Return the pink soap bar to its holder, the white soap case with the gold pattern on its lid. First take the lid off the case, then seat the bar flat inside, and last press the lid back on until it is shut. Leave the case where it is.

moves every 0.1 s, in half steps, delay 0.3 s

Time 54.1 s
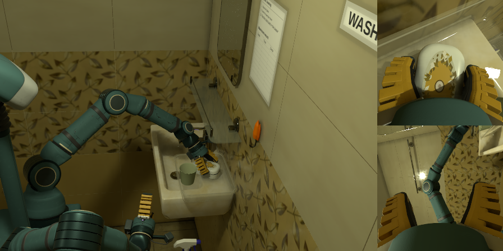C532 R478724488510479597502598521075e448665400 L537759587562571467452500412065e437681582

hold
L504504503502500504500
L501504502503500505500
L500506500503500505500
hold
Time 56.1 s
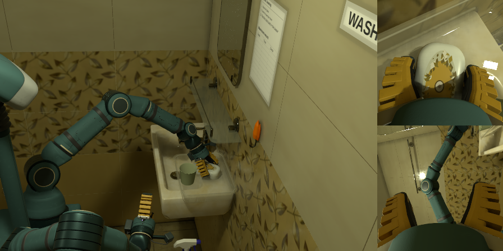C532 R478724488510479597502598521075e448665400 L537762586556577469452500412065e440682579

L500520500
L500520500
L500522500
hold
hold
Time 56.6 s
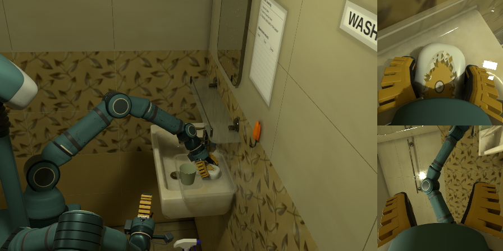C532 R478724488510479597502598521075e448665400 L537763586557576470452500412065e441682579

hold
L500506500
L500494500
L500486500
L500480500
L500484500
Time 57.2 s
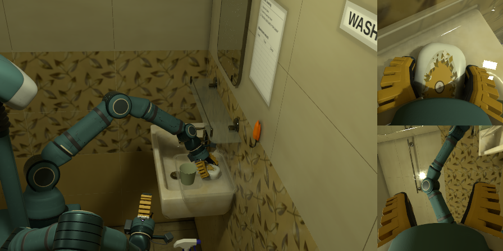C532 R478724488510479597502598521075e448665400 L537763586556577470452500412065e441682579

L500490500
L501494502
hold
L500498500
hold
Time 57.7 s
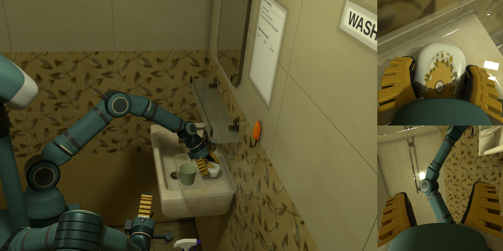C532 R478724488510479597502598521075e448665400 L537760586556577469452500412065e440680578

hold
L496504502
L492508502500502500500
L490514503500504500500
L492514502500504500500
L496514500
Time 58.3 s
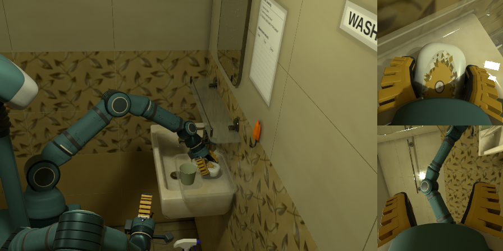C532 R478724488510479597502598521075e448665400 L537760586556577469452500412065e440680578

L498510501500500500510
L500506500500500500503
hold
hold
L500502500
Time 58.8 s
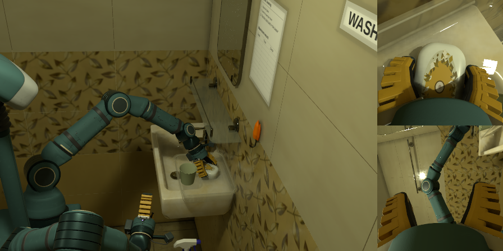C532 R478724488510479597502598521075e448665400 L535763587556576468451500413065e439682580

hold
hold
hold
hold
L500498500
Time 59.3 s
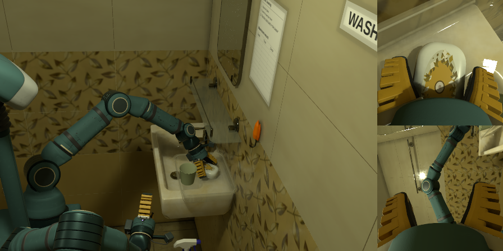C532 R478724488510479597502598521075e448665400 L535764587556577468450500413075e440682580

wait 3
L503484501
L502468504
L498452513502504495500e481484508
L488446525502508492500
L471446534503512489500
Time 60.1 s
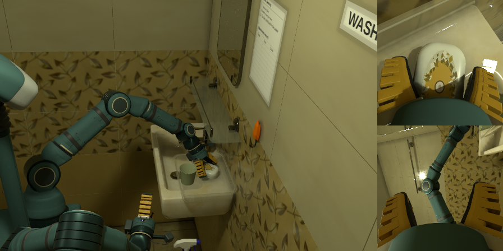C532 R478724488510479597502598521075e448665400 L535762587556577468450500413075e439681580

L451450531504514486500
L424462523507514487500
L407470514509512491500
L403478505508510493500
L403478505508506493500
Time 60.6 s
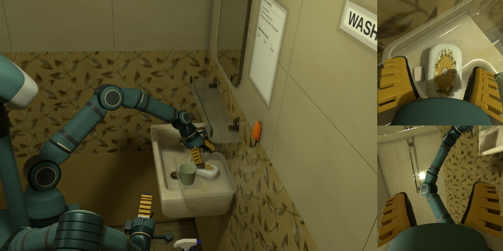C532 R478724488510479597502598521075e448665400 L530750593559573466444506417075e431675583

L404476516504496495500
L418470529496484497500
L431462549486468499500
L445456562479454500500
L456458565479450502500
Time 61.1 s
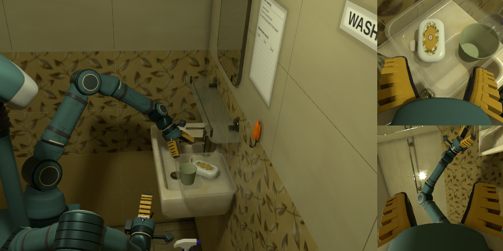C532 R478724488510479597502598521075e448665400 L503742597563571468442516420075e406660584

L466464555480456502500
L481478536488472502500
hold
hold
hold
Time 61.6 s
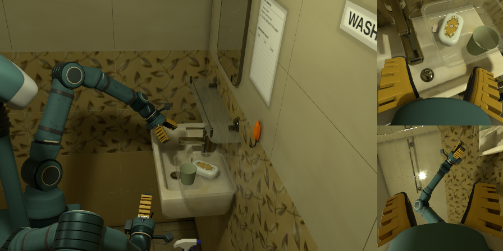C532 R478724488510479597502598521075e448665400 L491732611572567483476501403075e396653580

hold
hold
hold
hold
hold
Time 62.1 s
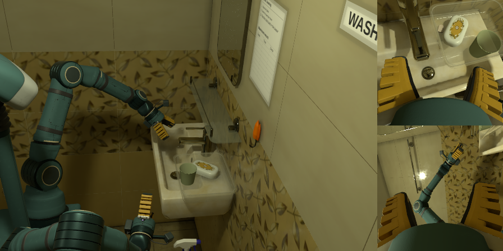C532 R478724488510479597502598521075e448665400 L491731612572567484478500403075e396653580

hold
hold
hold
hold
hold
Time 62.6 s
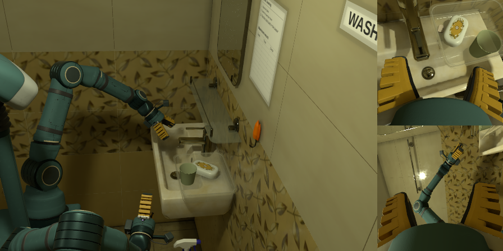C532 R478724488510479597502598521075e448665400 L491731612572567484478500403075e396653580

done
